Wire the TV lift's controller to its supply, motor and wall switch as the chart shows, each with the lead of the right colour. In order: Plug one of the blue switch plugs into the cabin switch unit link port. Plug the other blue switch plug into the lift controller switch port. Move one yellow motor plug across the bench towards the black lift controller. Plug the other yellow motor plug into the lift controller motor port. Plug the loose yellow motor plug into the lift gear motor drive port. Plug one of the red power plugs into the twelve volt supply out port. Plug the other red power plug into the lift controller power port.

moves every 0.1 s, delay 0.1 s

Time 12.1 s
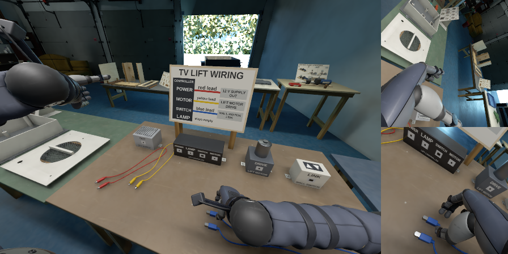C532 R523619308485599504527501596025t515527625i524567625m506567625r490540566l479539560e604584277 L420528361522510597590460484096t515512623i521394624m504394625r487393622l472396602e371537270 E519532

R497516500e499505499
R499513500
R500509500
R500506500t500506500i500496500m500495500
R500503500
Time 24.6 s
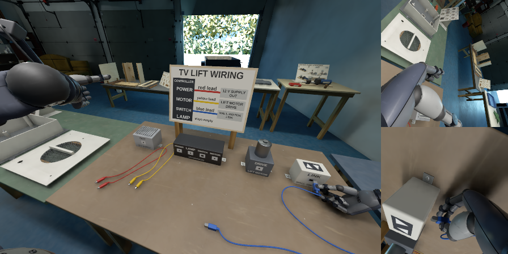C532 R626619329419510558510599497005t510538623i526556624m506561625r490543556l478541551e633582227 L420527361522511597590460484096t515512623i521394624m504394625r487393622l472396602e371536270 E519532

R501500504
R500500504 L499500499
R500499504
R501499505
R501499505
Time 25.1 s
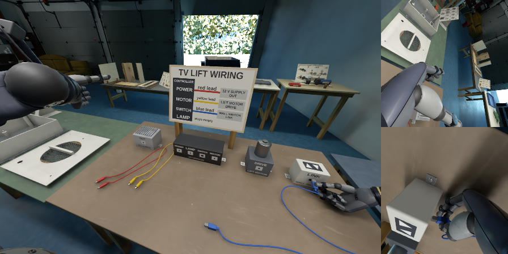C532 R627620331419510557511599497005t511538623i526556624m507561625r490543556l478541551e633583229 L420527361522510597590460483096t515512623i521394624m504394625r487393622l472396602e371537271 E519532

Rt516541474m497474485
hold
hold
R500499502
R499500498
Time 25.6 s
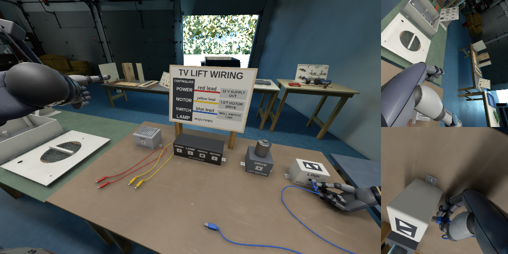C532 R627620332419511557511599497005t510539623i526556624m507561625r490543556l478541551e633583230 L420527361522510597590460483096t515512623i521394624m504394625r487393622l472396602e371537271 E519532

R497500493500500501500
R495499487
R494497480t513542474i493479490
R494495476 L501499499
R495495480t510542474i495476489m498478487
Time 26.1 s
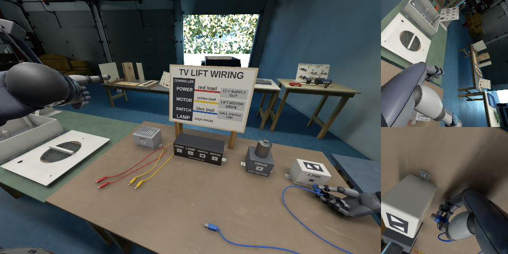C532 R625619325419510557510599497006t516538623i524560625m507558624r490543556l478541551e634581222 L420528361522511597590460484096t515512623i521394624m504394625r487393622l472396602e371537270 E519532

R496497486t502540475i502474488m499484490
R497499493t490531481i500469485m500497499
R499500498499499500500t489527484i496472489m500503504
R499500500 L499500500
Rt493528484m500500501
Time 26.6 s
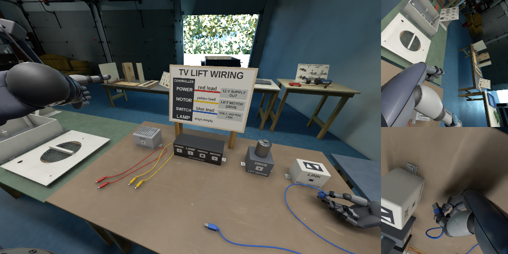C532 R623618319418510557510599496000t528547620i522567627m505541616r490543556l478541551e635579215 L421528361522511597590460484096t515512623i521394624m504394625r487393622l472396602e371536270 E519532

Rt496525485i496470489
Rt497523488i496472491m500502502
Rt500522488i499472490
hold
Rt502524487i496471490m500498499
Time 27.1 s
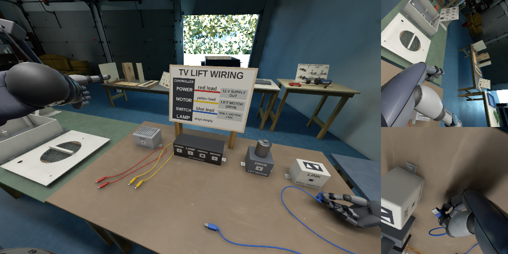C532 R623618319418510557510599496000t518548621i524568628m505542618r490543556l478541551e635579216 L420528361522510597590460483096t515512623i521394624m504394625r487393622l472396602e371537270 E519532

hold
Rt505523487
R498497498
R496493495501500499500
R492491493501498496500t507523486i496470489
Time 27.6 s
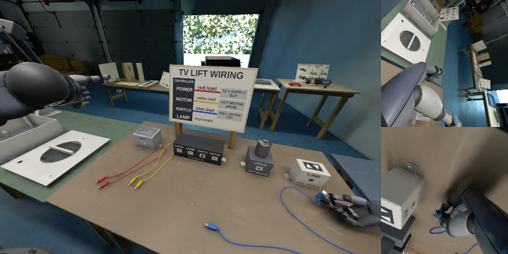C532 R622617319418510557510599496000t516549621i524568628m505541617r490543556l478541551e635578215 L420528361522511597590460484096t515512623i521394624m504394625r487393622l472396602e371537270 E519532

R488490493501495493500
R485491497502492490500
R485494500502490487500t507524486m500501500
R485496502502489486500e501494505
R485497502503489486500t508524486i495469488
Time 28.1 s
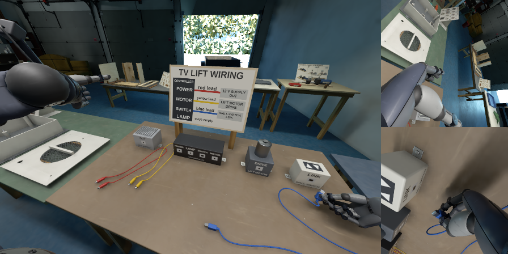C532 R616613316415522548525597501000t517549621i525568628m505541617r490543556l478541551e636575213 L420528361522510597590460484096t515512623i521394624m504394625r487393622l472396602e371537270 E519532

R485497501503490486500
R484497501502490485500
R484497502502489485500i503471490m500503503
R484497502503489486500i505473491
R483498501503490486500t497522487i505473491m500501501
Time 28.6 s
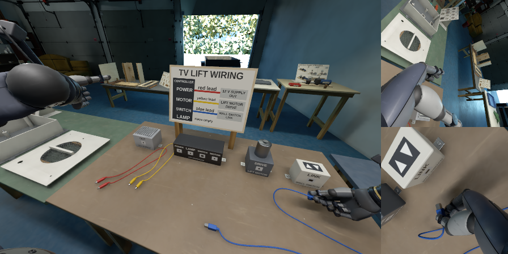C532 R607613316416544532550586513000t526550621i515567627m505541617r490543556l478541551e636574216 L420528361522510597590460484096t515512623i521394624m504394625r487393622l472396602e371537270 E519532

R483498501503490486500t492517491i503474492m500501501r500500499
R483498501502489486500t491512495i501476493m501504502l500501500
R484499502502489485500
R484500502503490485500t498513494
R483500501503490486500t501518491i495476492m500499500
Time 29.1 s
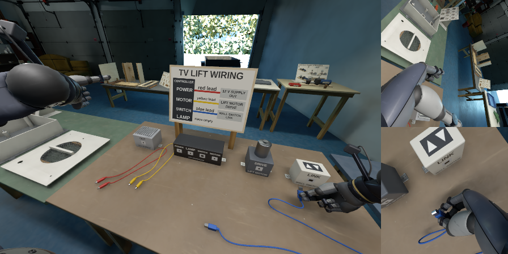C532 R599613317426565518567568529000t517547622i525567628m506544620r490543555l478542551e636574222 L420528361522510597590460484096t515512623i521394624m504394625r487393622l472396602e371537270 E519532

R483500501502490486500t502523487i495474491m500497499
R483501501502489486500t502525486i495472490m499497498
R483502501502489486500t502526486i495471490m499496498
R482502501503490486500t503525486i493471489
R482503501503490485500
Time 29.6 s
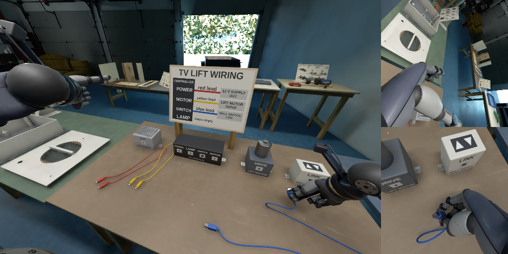C532 R590614317444582508575546547000t515549621i529565628m504543619r490543555l478542551e634576229 L420528361522510597590460484096t515512623i521394624m504394625r487393622l472396602e371537270 E519532

R483504500502489485500i487477491
R482504501502489486500
R482504501503490486500
R482505500503490486500t504520489i494469489
R482505500503489486500e492502520
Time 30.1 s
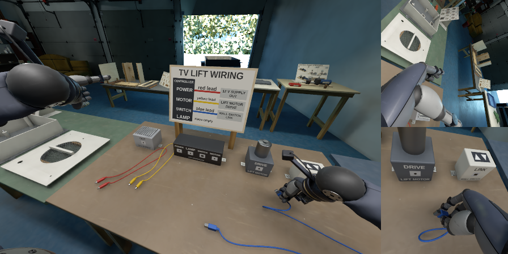C532 R581616317468595504574522564000t514552620i524569628m504542618r490543555l478542551e632578239 L420528361522511597590460484096t515512623i521394624m504394625r487393622l472396602e371537270 E519532

R483505500502489486500e492501520
R483506500502490485500t505521487i487477491e491503521
R482507500503490485500
R482507500503489486500
R484507500502490488500
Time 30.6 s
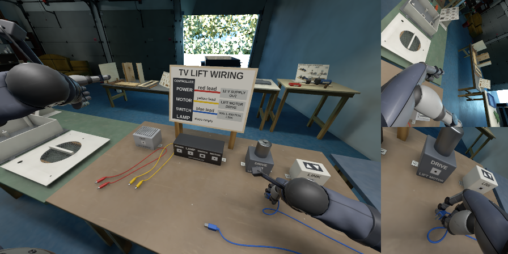C532 R572620317495600505562499578000t514552620i531564628m504542618r490543555l478542551e627580251 L420528361522510597590460484096t515512623i521394624m504394625r487393622l472396602e371537270 E519532

R487509500502492489500t505521488i490472490
R492511500501495493500
R496513500500498497500
R499512499
R500508500i488475490l500499500
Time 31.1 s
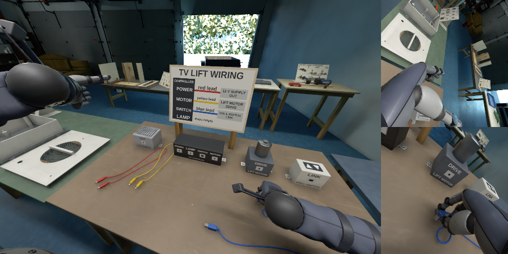C532 R567625317511599508551488585000t514552620i532563627m504542618r490543555l478542551e622583257 L420528361522511597590460484096t515512623i521394624m504394625r487393622l472396602e371537270 E519532

R500504500t504514492i489479492m501501501r500499502l501499501
Rt502495500i490492497m502513505r500499504l501498504
Rt501478504i491504499m500520506r500498508l501498507
Rt500475504i494502498m501520506r500499505l501498507
Rt498476504i496499497m501525507
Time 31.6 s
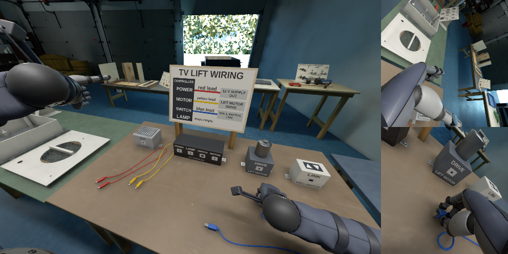C532 R567627317511599508550488585000t517548621i528568628m505545618r490541560l478540555e622584257 L420528361522510597590460484096t515512623i521394624m504394625r487393622l472396602e371537270 E519532

Rt499490501i496496497m501520505r500500502
Rt500498500i495492497m502518504l500500501
Ri495492498m502512503r500500502
Ri495490498r500500502
Ri495488498m503508503
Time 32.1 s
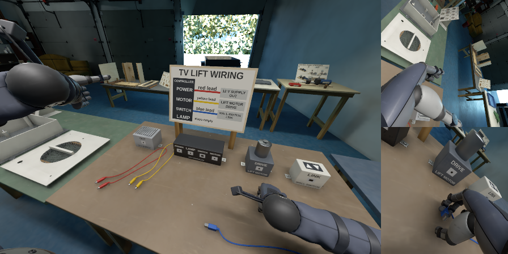C532 R567627317511599508551488585029t515526624i526573626m505569624r490541564l479539559e622584257 L420528361522510597590460483096t515512623i521394624m504394625r487393622l472396602e371537270 E519532

Ri495487497
Ri494486497m503507502
Ri494485496m503506502
R500496500i494483496m504506502
R500491500i494482496
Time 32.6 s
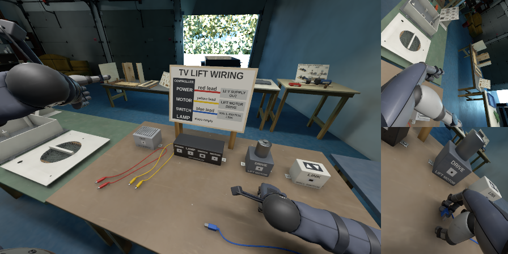C532 R567627317511599508551488585029t515527624i525573626m504569625r490541566l479539559e622584257 L420528361522510597590460484096t515512623i521394624m504394625r487393622l472396602e371537270 E519532

R502486500500497503500i494482496m505506502
R505483500499493505500i494482495e513485486
R508483501499490507500i494481495m505508503e517481479
R510485502499487509500e518484471
R511485503499486510500i494481494
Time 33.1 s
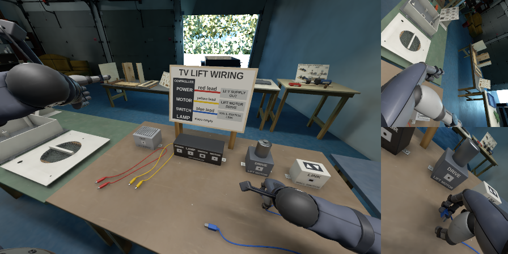C532 R568620318503600508543492590026t515527624i525570626m504566625r490541566l479539560e627578251 L420528361522510597590460483096t515512623i521394624m504394625r487393622l472396602e371537270 E519532

R511485503498487510500i494480494m506509502
R509488503499489509500
R506491502500491507500i494479493
R504495501500495504500m507510502
Ri494478492
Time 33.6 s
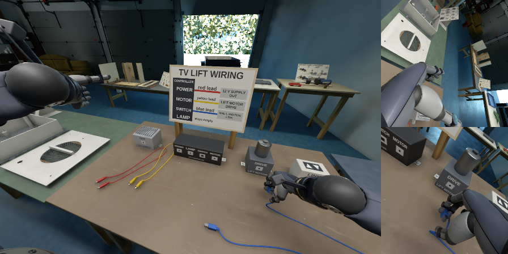C532 R573613319485599504522499598025t515527624i525570626m504565625r490541566l479539559e633572237 L420528361522510597590460483096t515512623i521394624m504394625r487393622l472396602e371537270 E519532

R500500500m508511502
Ri494478492m508512503
Ri494477492
R496501500500502500500m509513503
R491501501500506500500
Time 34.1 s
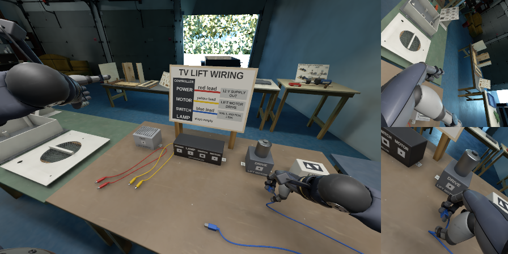C532 R573613319484599504521500598025t515527624i525569626m505565625r490541566l479539559e634572236 L420528361522510597590460484096t515512623i521394624m504394625r487393622l472396602e371537270 E519532

R483502502500511500500i494476491
R476502503500515500500m510514503
R473503503500516500500i494475491
R472503503500517500500
R474506503500517500500m511515503e476509539
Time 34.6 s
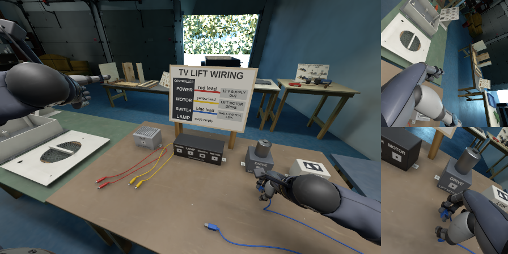C532 R563614320485599507542500591025t515527624i525569626m505565625r490541566l479539559e628577250 L420528361522510597590460484096t515512623i521394624m504394625r487393622l472396602e371537270 E519532

R477511502500517500500i494474490
R480515501500515501500m512516503
R484520501500513501500i494473490
R490521500500510500500m513516503
R495518500500505500500i494472489
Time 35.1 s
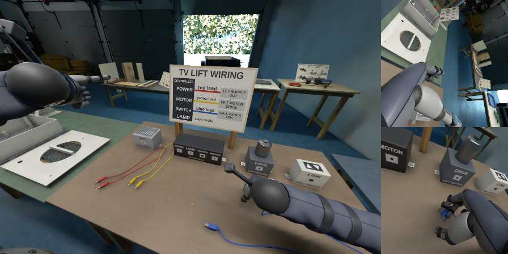C532 R551621322486598512567500574025t515527624i525569626m505565625r490541566l479539559e615584267 L420528361522511597590460484096t515512623i521394624m504394625r487393622l472396602e371537270 E519532

R498512500m514517503
R500508500
R500504500i494471488
Rm514518503 L500500500
R500503500499500500500i494471488
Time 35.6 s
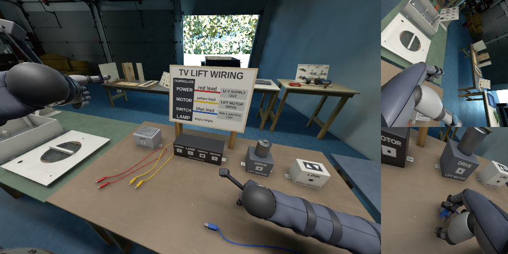C532 R550626322487598513570500571025t515527624i526569626m505565625r490541566l479539559e612588268 L420528361522510597590460483096t515512623i521394624m504394625r487393622l472396602e371537271 E519532

Ri494470487
Ri498498499m501502500
Rt500497501i498502501m500500499
R500503500t499487502i496513502m499490490
Rt500474501i494524501m500482474
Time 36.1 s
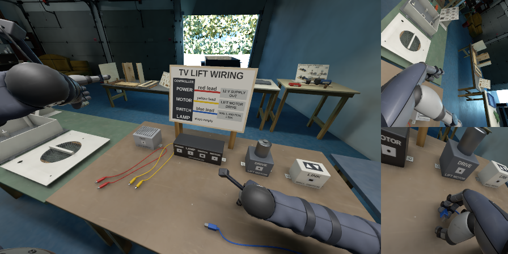C532 R549627322488598513570499571026t515526624i527570626m505564624r490541566l479539559e612588268 L420528361522510597590460483096t515512623i521394624m504394625r487393622l472396602e371537270 E519532

Rt500468499i492529498m501482462
Rt500474497i494523496m501490467
Rt500486497i494512497m501497479
hold
Rm500500495
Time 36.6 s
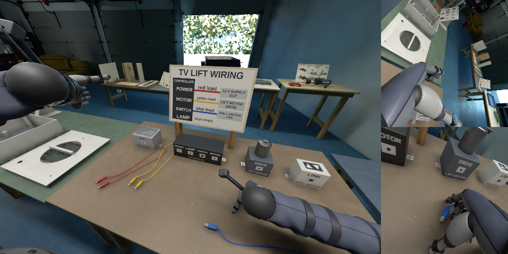C532 R550627322487598512570500571069t515489623i517604624m506543579r490541566l479539559e612588267 L420528361522510597590460484096t515512623i521394624m504394625r487393622l472396602e371537270 E519532

hold
hold
hold
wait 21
R500494500
R500488500
